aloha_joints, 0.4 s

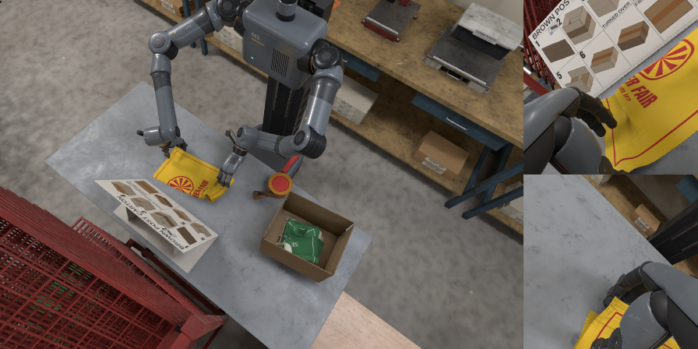R joints 58 46 -77 80 92 -84 -140, 539 -216 31, 25 5 -97, -97 -3 -25, 40, tips 17 18 124, 26 75 125, 6 75 125, -15 75 121. L joints 72 37 -124 109 4 -77 137, 489 57 30, 25 5 -97, -96 -9 -25, 57, tips 17 -10 123, 27 -83 125, 6 -83 125, -16 -83 121. Torso joints 737. Base. Camera 907 447 1299, -37 -19 -91, -58 81 7
[1.258, 0.642, -2.163, 1.902, 0.069, -1.342, 2.397, 0.59, 0.017, -0.010, 0.123, 0.027, -0.083, 0.125, 0.006, -0.083, 0.125, -0.016, -0.083, 0.121, 1.007, 0.810, -1.347, 1.403, 1.606, -1.465, -2.450, 0.42, 0.017, 0.018, 0.124, 0.026, 0.075, 0.125, 0.006, 0.075, 0.125, -0.015, 0.075, 0.121, 0.737, 0.000, 0.000, 0.000]

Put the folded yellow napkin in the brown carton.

[1.253, 0.642, -2.160, 1.930, 0.066, -1.372, 2.396, 0.59, 0.017, -0.011, 0.123, 0.026, -0.084, 0.125, 0.006, -0.083, 0.125, -0.016, -0.084, 0.121, 0.995, 0.846, -1.344, 1.465, 1.603, -1.461, -2.426, 0.42, 0.017, 0.018, 0.124, 0.026, 0.075, 0.125, 0.006, 0.075, 0.125, -0.015, 0.075, 0.121, 0.737, 0.000, 0.000, 0.000]
